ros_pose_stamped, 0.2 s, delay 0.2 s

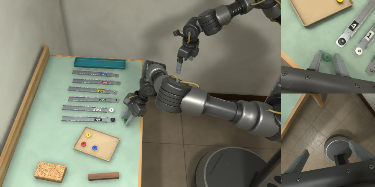R 521 82 173, 0 0 -100, 0 -100 0, 110. L 608 420 17, 21 45 -87, 90 -43 0, 33. Camera 159 1002 1050, 36 -55 -75, -80 -59 5
right_pose: {position: {x: 0.5212, y: 0.0824, z: 0.1727}, orientation: {x: 1.000, y: 0.000, z: 0.000, w: 0.000}}
right_gripper: {position: 0.1100}
left_pose: {position: {x: 0.6076, y: 0.4205, z: 0.0174}, orientation: {x: -0.816, y: -0.518, z: -0.215, w: 0.136}}
left_gripper: {position: 0.0328}

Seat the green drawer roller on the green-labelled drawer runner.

right_pose: {position: {x: 0.5213, y: 0.0824, z: 0.1727}, orientation: {x: 1.000, y: 0.000, z: 0.000, w: 0.000}}
left_pose: {position: {x: 0.6070, y: 0.4199, z: 0.0160}, orientation: {x: -0.817, y: -0.518, z: -0.215, w: 0.136}}
left_gripper: {position: 0.0147}
